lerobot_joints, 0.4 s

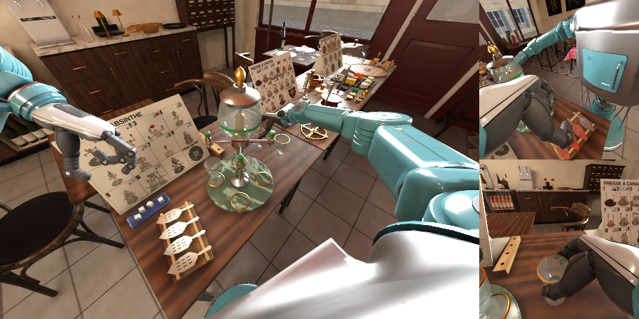R joints 74 52 -85 49 138 -33 -12, 652 -387 97, 12 63 -77, 98 -19 0, 58, tips 15 7 124, 24 81 126, 6 78 126. L joints 81 20 -44 78 113 -115 -25, 420 105 328, -46 13 -88, 26 97 1, 34, tips 15 -13 111, 16 -81 111, 6 -43 74. Torso joints 279. Base. Camera 149 -36 573, 60 -30 -74, -45 -89 0
{"right_j1.pos": 74.3, "right_j2.pos": 51.8, "right_j3.pos": -84.5, "right_j4.pos": 49.4, "right_j5.pos": 137.7, "right_j6.pos": -33.1, "right_j7.pos": -12.3, "right_grip.pos": 60, "right_thumb_x.pos": 15.3, "right_thumb_y.pos": 6.6, "right_thumb_z.pos": 124.3, "right_index_x.pos": 24.1, "right_index_y.pos": 80.7, "right_index_z.pos": 125.7, "right_middle_x.pos": 6.1, "right_middle_y.pos": 78.2, "right_middle_z.pos": 125.6, "left_j1.pos": 81.5, "left_j2.pos": 20.1, "left_j3.pos": -44.5, "left_j4.pos": 78.4, "left_j5.pos": 113.5, "left_j6.pos": -115.2, "left_j7.pos": -25.3, "left_grip.pos": 35, "left_thumb_x.pos": 15.3, "left_thumb_y.pos": -13.1, "left_thumb_z.pos": 110.7, "left_index_x.pos": 15.7, "left_index_y.pos": -80.9, "left_index_z.pos": 111.5, "left_middle_x.pos": 6.2, "left_middle_y.pos": -43.4, "left_middle_z.pos": 74.2, "t1.pos": 279.4, "forward.pos": 0.0, "left.pos": 0.0, "turn_left.pos": 0.0}

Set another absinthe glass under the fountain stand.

{"right_j1.pos": 74.3, "right_j2.pos": 51.8, "right_j3.pos": -84.5, "right_j4.pos": 49.4, "right_j5.pos": 137.7, "right_j6.pos": -33.2, "right_j7.pos": -12.3, "right_grip.pos": 55, "right_thumb_x.pos": 15.3, "right_thumb_y.pos": 9.2, "right_thumb_z.pos": 124.2, "right_index_x.pos": 24.2, "right_index_y.pos": 76.5, "right_index_z.pos": 124.8, "right_middle_x.pos": 6.1, "right_middle_y.pos": 75.6, "right_middle_z.pos": 124.7, "left_j1.pos": 81.5, "left_j2.pos": 20.1, "left_j3.pos": -44.5, "left_j4.pos": 78.4, "left_j5.pos": 113.5, "left_j6.pos": -115.2, "left_j7.pos": -25.3, "left_grip.pos": 36, "left_thumb_x.pos": 15.2, "left_thumb_y.pos": -13.1, "left_thumb_z.pos": 110.7, "left_index_x.pos": 15.6, "left_index_y.pos": -80.9, "left_index_z.pos": 111.5, "left_middle_x.pos": 6.2, "left_middle_y.pos": -43.4, "left_middle_z.pos": 74.3, "t1.pos": 279.4, "forward.pos": 0.0, "left.pos": -0.2, "turn_left.pos": 0.0}
